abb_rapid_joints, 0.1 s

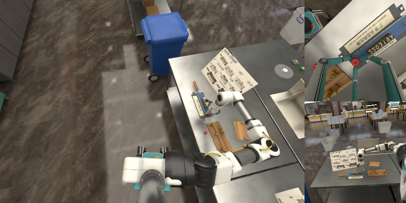R joints 37 71 -50 85 -105 78 -116, 461 -474 899, 0 0 -100, 59 -81 0, 37, tips 0 -25 200, 21 12 199, -21 12 200. Torso joints 494. Base. Camera 36 -10 1997, 42 2 -91, 4 -100 -1
MoveAbsJ [37.1,71.3,-50.2,85.0,-104.7,77.6,-116.2], vmax, fine, tool0;
g_MoveTo 36.5;
Set_thumb [0.0,-24.8,199.9];
Set_index [21.3,12.4,199.3];
Set_middle [-21.4,12.1,199.7];
Set_torso [494.5];
Set_base [0.0,0.0,0.0];

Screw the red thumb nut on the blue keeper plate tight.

MoveAbsJ [38.3,71.6,-51.9,85.1,-104.2,77.0,-155.9], vmax, fine, tool0;
g_MoveTo 35.3;
Set_thumb [0.0,-22.7,199.9];
Set_index [20.3,12.0,199.3];
Set_middle [-20.0,11.7,199.7];
Set_base [0.1,0.0,0.0];
